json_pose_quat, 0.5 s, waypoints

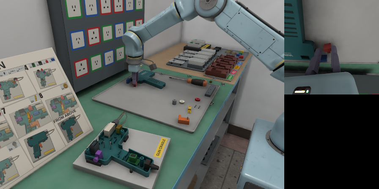R 693 -31 35, -1 0 -100, -31 95 1, 27. Base. Camera 200 674 414, 48 -75 -46, -84 -55 1
{"arm": {"position": [0.693, -0.031, 0.035], "rotation": [0.003, 0.155, -0.988, -0.002], "gripper": 0.027}, "base": [0.000, 0.000, 0.000]}

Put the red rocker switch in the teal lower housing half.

{"arm": {"position": [0.693, -0.031, 0.033], "rotation": [0.002, 0.155, -0.988, -0.002], "gripper": 0.014}}
